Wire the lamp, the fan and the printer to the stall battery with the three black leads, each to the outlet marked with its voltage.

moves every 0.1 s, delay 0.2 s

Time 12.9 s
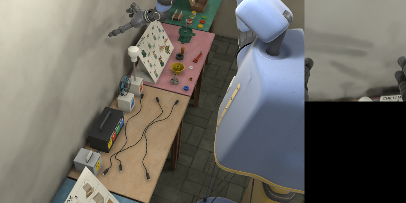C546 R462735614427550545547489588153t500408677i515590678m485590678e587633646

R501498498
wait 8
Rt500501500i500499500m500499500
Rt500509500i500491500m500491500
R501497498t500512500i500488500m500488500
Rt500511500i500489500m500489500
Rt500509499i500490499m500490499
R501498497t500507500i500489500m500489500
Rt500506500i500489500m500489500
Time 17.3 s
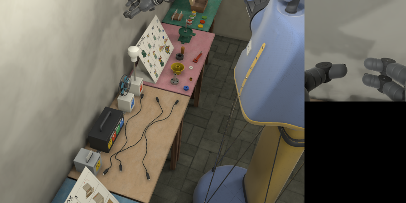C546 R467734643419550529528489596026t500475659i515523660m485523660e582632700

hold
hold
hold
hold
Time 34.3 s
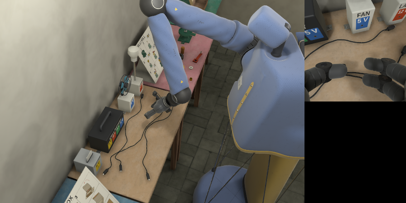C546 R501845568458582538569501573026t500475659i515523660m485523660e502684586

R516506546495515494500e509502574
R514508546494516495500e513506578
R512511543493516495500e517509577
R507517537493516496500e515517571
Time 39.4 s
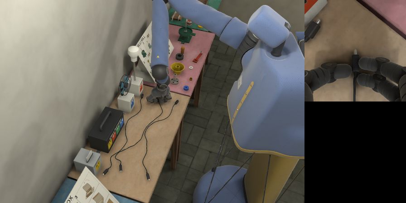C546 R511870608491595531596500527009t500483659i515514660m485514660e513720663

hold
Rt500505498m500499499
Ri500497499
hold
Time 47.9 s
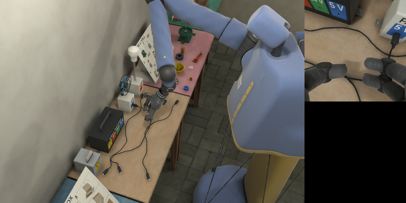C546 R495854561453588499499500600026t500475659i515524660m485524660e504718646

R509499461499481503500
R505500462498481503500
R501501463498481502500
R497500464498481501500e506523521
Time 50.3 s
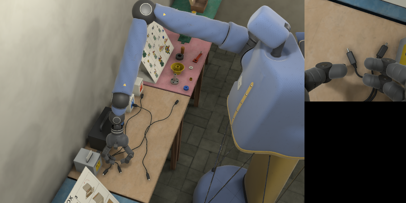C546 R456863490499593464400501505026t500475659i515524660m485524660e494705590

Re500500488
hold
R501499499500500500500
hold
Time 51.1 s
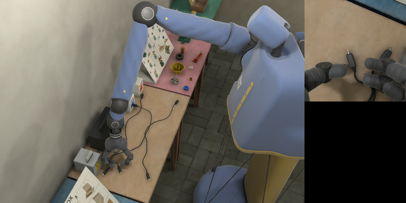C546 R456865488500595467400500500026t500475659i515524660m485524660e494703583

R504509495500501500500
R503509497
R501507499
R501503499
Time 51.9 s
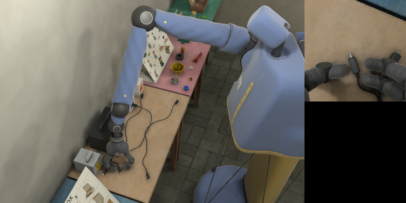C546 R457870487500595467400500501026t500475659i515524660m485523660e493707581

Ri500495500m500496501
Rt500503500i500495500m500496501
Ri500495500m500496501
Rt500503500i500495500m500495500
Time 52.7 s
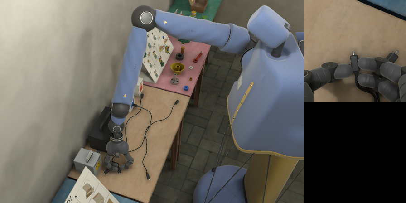C546 R457870487500595467400500501008t500484659i515513660m485515660e493707581

Rt500510494i500492495m500492496
Rt500515491i500489493m500488494
Rt500515491i500488493
Rm500490495
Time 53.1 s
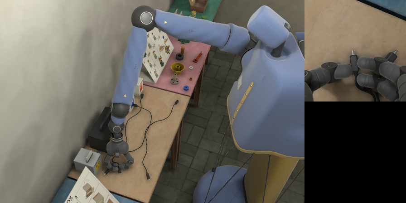C546 R457870487500595467400500501007t500484659i515513660m485513659e493707581

Rt500515491
Ri500487493
hold
R501495500
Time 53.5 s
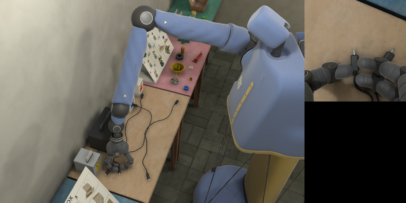C546 R457870487500595467400500501006t500484659i515513661m485512659e493707581

R501490500
R501483502499505500500
R502477505498511500500
R504476511496515500500
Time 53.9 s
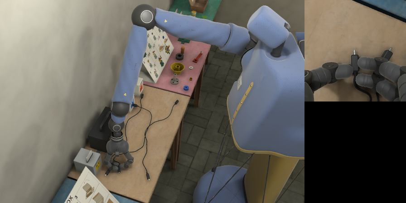C546 R457868487500594467400500502006t500485659i515513661m485512659e493705582

R507478516495517500500
R509481520495518501500
R510482522495518501500e504506551
R512483522495517501500e503520563
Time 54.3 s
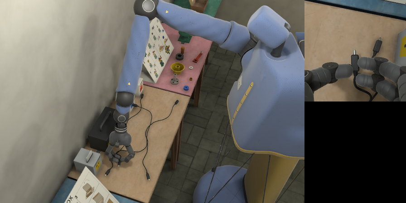C546 R460858494490592462404501528006t500485659i515513661m485512659e496699598

R511484525495517502500e505521560
R511484524495518502500e507514548
R512485522495518502500e508516546
R512486522496518503500e508515540
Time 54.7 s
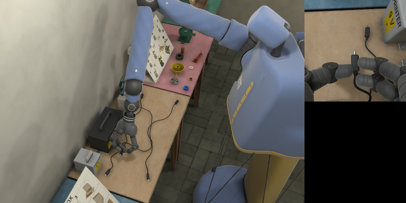C546 R464851505477588459415502552006t500485659i515513661m485512659e499705622

R511489524497518503500
R511492523498518502500
R512495522499518501500e504514520
R511497523499519501500e502518516
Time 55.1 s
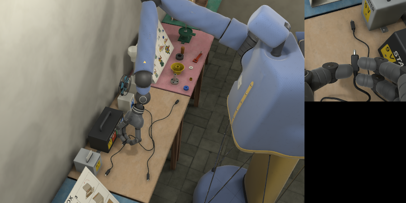C546 R468846515463585463432502573006t500485659i515513661m485512659e502708635

R511501524500519501500
R510503523501519500500
R510506522502519499500
R510509522502519499500
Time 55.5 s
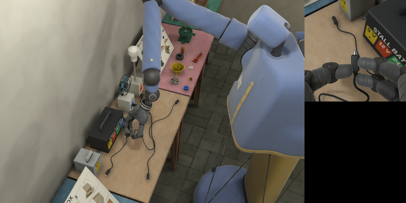C546 R472846525454584472451503587006t500485659i515513661m485512659e503711639

R510512523502519498500
R510514523502519497500e493499481
R508514522502518496500e494498480
R506514520502518496500e493502480
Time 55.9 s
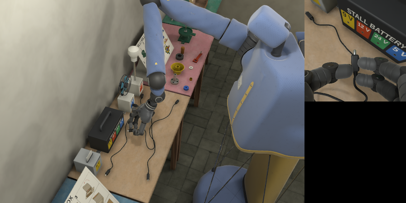C546 R476851536451586488481503598006t500485659i515513661m485512659e500710632

R504513519502519496500
R502512517502519496500
R498510515501519497500
R493509510501519497500
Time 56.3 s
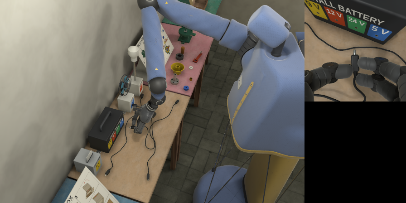C546 R478857544454589500504502600006t500485659i515513661m485512659e498710627

R489507506500518496500
R487505503500516497500
R489503503500513497500e498502493
R492502501500509498500e498502494
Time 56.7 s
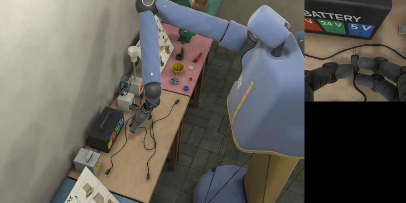C546 R473861549461591513534501594006t500485659i515513661m485512659e496714621

R495500500500506499500
R497499500
hold
hold
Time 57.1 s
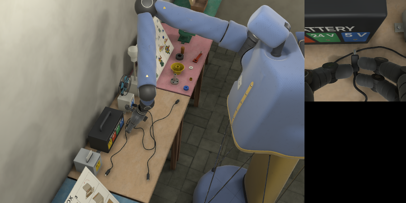C546 R470862550465592516543501590006t500485659i515513661m485512659e495714619

hold
hold
R499499500500500499500
R497499501499500497500
R496498502499500497500
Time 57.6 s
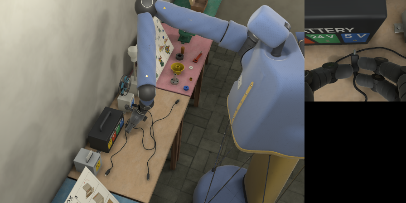C546 R470862550465592516543501590006t500485659i515513661m485512659e495714619

R496498502499499497500
R496498501499499497500
R496498500499500498500
R496498500
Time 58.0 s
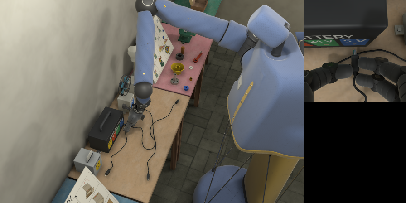C546 R468862551469594515542500591006t500485659i515513661m485512659e496714622

R496499501
R497499501
R497499501
R497498501
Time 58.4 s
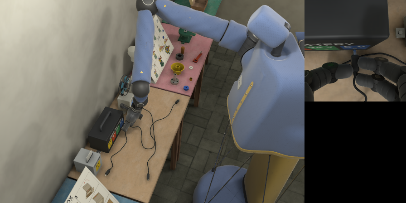C546 R466862552470594514542500591006t500485659i515513661m485512659e497714625

R497498501
R496498501
R495499501500500500500
R494499502
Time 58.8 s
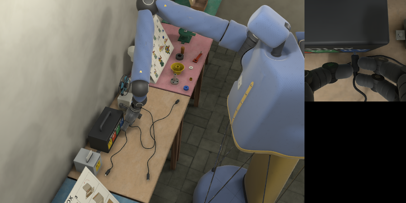C546 R465862552470594514542500591005t500485659i515514661m485512659e497714625

R494499502
R493500502
R493500503
hold
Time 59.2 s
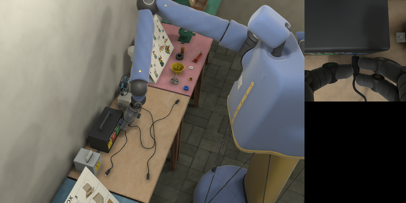C546 R464862553470595514542500591005t500485658i515514661m485512659e497714626

hold
R499499500t500513492
R501499499t500506496i500494495m500497497
Rt500495501i500504498m500507500
R501499499t500490502i500509499m500511501
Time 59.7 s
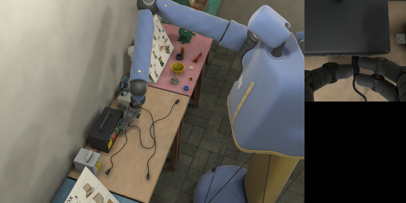C546 R463862553470594514542500591006t500485658i515514661m485512659e497715626

Rt500488502i500511499m500512501
Rt500492500i500508500m500508501
Rt500498499i500503500m500503500
R502497499
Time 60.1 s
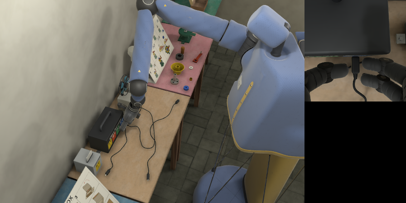C546 R463862553470595514542500591026t500474660i515523660m485523660e497715626

R505492498
R509486497501499501500
R518481501502497505500
R527480510504496510500e505481497
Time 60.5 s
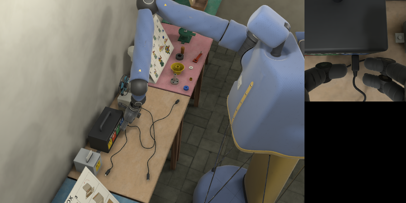C546 R465859553470594514542500591026t500475659i515524660m485524660e497713626

R527487527505496513500e505487501
R522496543506495515500e505497513
R519503552504495512500e509505529
R517507554503496508500e513510543
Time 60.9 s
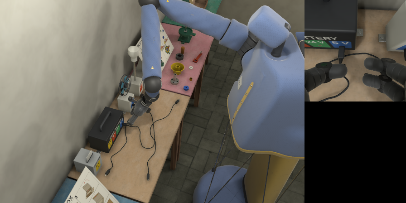C546 R474853561455588517536501593026t500475659i515524660m485524660e499707626

R513510551502496505500e519514556
R510513545501495502500
R502516530501495500500e524531560
R494518514501496500500e519539550
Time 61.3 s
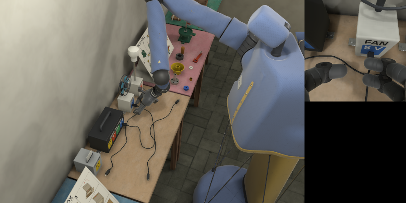C546 R480858585445582515528502596026t500475659i515524660m485524660e508712650

R492515504e513536535
R495508500500499500500e510526524
R498502499
hold
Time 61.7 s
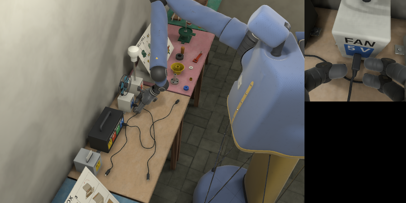C546 R477865589444582513524501597026t500475659i515524660m485524660e513725663

hold
hold
hold
R501501499e505508509
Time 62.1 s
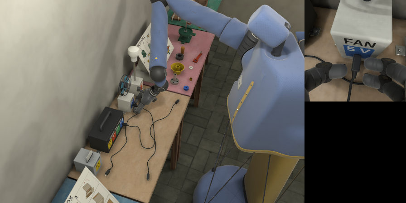C546 R477865590444582513524501597026t500475659i515524660m485524660e513726664

R501503498500499500500e507517514
R501505498e507519514
R501504499e507518513
R501503499500500501500e507519513
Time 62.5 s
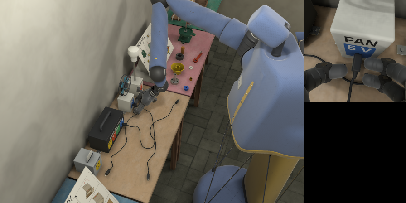C546 R477866590444582513524501597026t500475659i515524660m485524660e514730667

R501502499e508517513
R502502499e507515511
R502502499e507517511
R501502499
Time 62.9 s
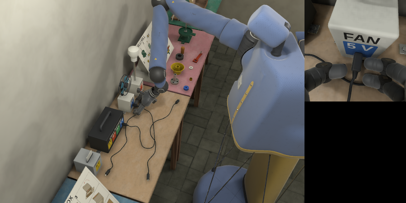C546 R477868590444582512524501597026t500475659i515524660m485524660e515735670

R500502499
R501502498
R501498498m500500501
hold
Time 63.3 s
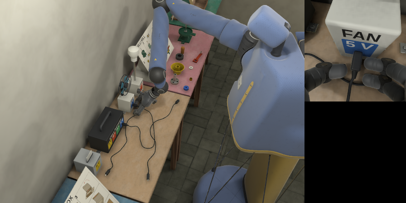C546 R477869590444582513524501597026t500475659i515524660m485523659e516740671

hold
hold
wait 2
R504499498
R506499497
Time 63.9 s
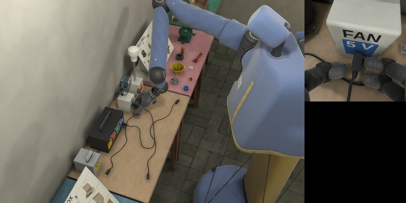C546 R477869590444582513524501597026t500475659i515524660m485523660e516740671

R510499496
R513499495
R517499493
R519500492
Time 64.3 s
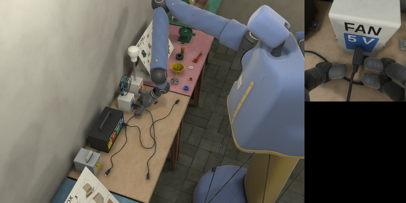C546 R480869589444582512523501597026t500475659i515524660m485523660e516740670

R521500491
R522499491
R521499492m500501501
R518499493
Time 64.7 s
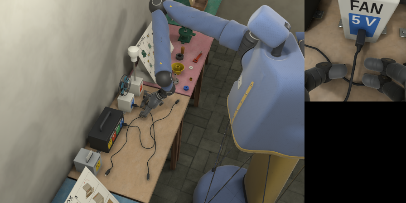C546 R489869585444582512523502597026t500475659i515524660m485523660e511740663

R513499494m500501501e493498488
R509497496
R504492498e499491497
R500487499e501483499
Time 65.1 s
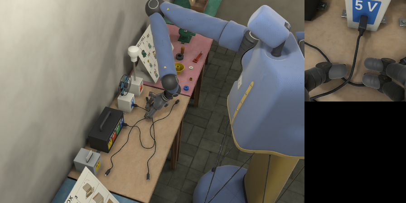C546 R494869584444582512523502597026t500475659i515524660m485523660e506739657

R499484499e502477499
R500485499e503478500
R500490499e504486503
Re503497504
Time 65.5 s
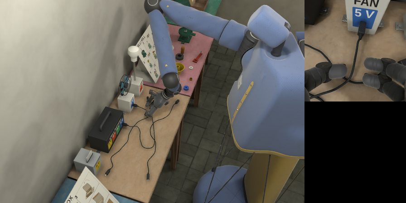C546 R494864584444582512523502597026t500475659i515524660m485524661e506733654

hold
hold
R501499500500503499500
R501498502500506499500
